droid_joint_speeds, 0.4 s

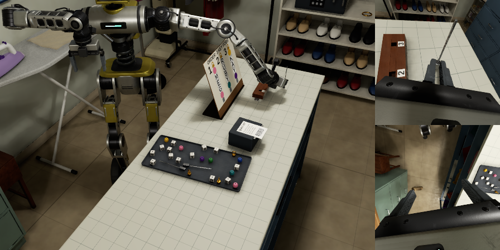R joints 118 29 -95 110 -64 90 -100, 357 -68 332, 0 0 -100, 0 100 0, 110. L joints 55 83 -120 48 -109 57 126, 72 825 53, -57 59 -57, 72 69 0, 11. Torso joints 472. Base. Camera 1669 393 1113, -77 -4 -64, -2 100 -4

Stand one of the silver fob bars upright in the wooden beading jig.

[0.00, 0.00, 0.00, 0.00, 0.00, 0.00, 0.00, 0.00, -0.26, 0.19, -0.02, 0.03, 0.52, 0.10, 0.09, 1.00, 0.000, 0.000, 0.000, 0.000]
